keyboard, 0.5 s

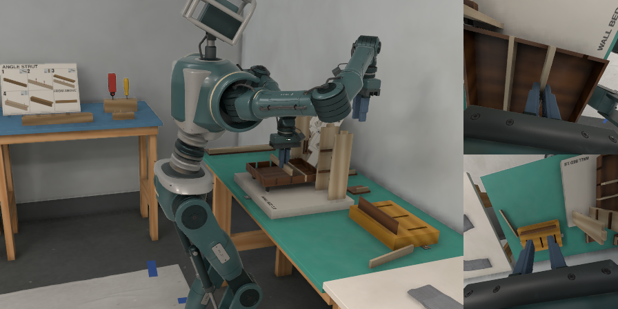R 401 355 1450, 0 100 0, -34 0 94, 24. L 219 631 1760, -1 100 -1, -94 -1 -34, 7. Base. Camera 744, 1 32 95, 100 -3 0

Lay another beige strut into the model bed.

L> f12 x7
